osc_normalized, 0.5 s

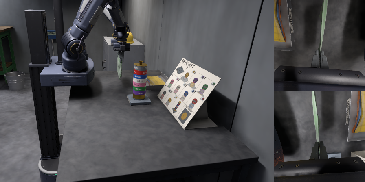R 367 -27 203, 1 0 -100, 100 -1 1, 2. L 369 155 202, 1 0 -100, -100 0 -1, 2. Base. Camera 143 -1451 552, 22 90 -37, 98 -22 5

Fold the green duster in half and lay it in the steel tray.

[0.403, 0.000, 0.004, 0.000, -0.121, -0.001, 1.00, 0.402, -0.001, 0.006, -0.002, -0.123, 0.000, 0.93, 0.000, 0.000, 0.000]
